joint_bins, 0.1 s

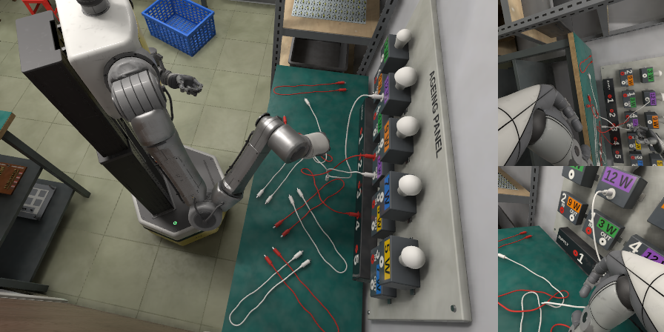R joints 3 33 17 135 44 -97 27, 488 -408 1005, 4 24 -97, 100 -10 1, 11, tips 17 31 122, 18 70 123, 7 47 80, -11 43 71. L joints -43 23 -15 127 110 -39 17, 238 84 878, 10 -96 27, -90 3 44, 11, tips 16 -31 123, 18 -70 124, 7 -47 80, -11 -44 71. Torso joints 796. Base. Camera 140 -790 1868, 16 42 -90, 92 -39 -2

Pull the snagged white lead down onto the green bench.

129 128 125 119 128 135 120 26 128 128 128 128 128 128 128 128 128 128 128 128 128 128 128 128 128 128 128 27 128 128 128 128 128 128 128 128 128 128 128 128 128 128 128 128
